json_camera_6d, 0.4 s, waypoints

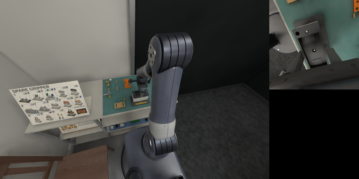R 50 29 760, -1 62 78, -22 -77 60, 58. Base. Head -13 52. Camera 732, 1 -62 -79
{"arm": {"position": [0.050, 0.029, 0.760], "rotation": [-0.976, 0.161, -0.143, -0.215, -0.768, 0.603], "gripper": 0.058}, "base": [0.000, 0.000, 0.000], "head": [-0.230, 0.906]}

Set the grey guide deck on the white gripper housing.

{"arm": {"position": [0.049, 0.035, 0.769], "rotation": [-0.978, 0.158, -0.140, -0.210, -0.771, 0.601], "gripper": 0.048}, "base": [0.000, 0.000, 0.000], "head": [-0.229, 0.906]}
